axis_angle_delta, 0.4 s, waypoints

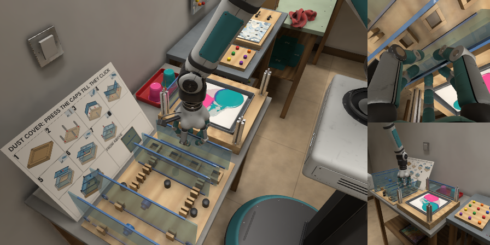R 490 117 94, -1 -2 -100, 1 -100 2, 36, tips 0 -26 146, 25 -8 147, 15 21 146, -15 21 147, -25 -8 146. Base. Camera 239 626 777, 33 -59 -73, -87 -49 0

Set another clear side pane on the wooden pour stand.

position: 0.0 0.0 0.0; rotation: 0.36 0.24 0.90 0.3; gripper: 1.6; thumb: 0.0 1.2 0.1; index: 0.1 0.0 0.0; middle: -0.5 -0.7 0.0; ring: 0.6 -0.8 0.0; little: 0.0 0.0 0.0
base: 0.0 0.0 0.0
